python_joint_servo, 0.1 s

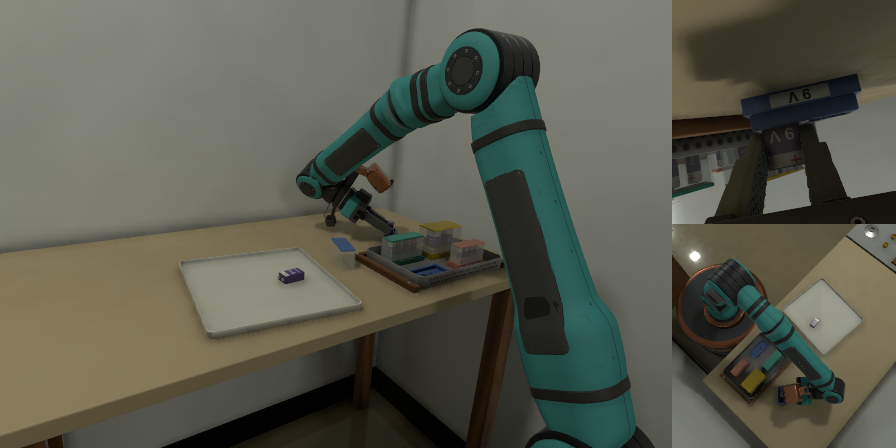R joints -12 23 100 -38 106 144, 693 5 39, -50 -72 -49, 82 -57 0, 25. Camera -243 541 367, 88 -37 -29, -37 -93 6
arm.servo_j([-0.218, 0.398, 1.744, -0.663, 1.850, 2.508])
arm.gripper.move(0.025)

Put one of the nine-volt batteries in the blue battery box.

arm.servo_j([-0.218, 0.400, 1.741, -0.663, 1.852, 2.508])
arm.gripper.move(0.040)
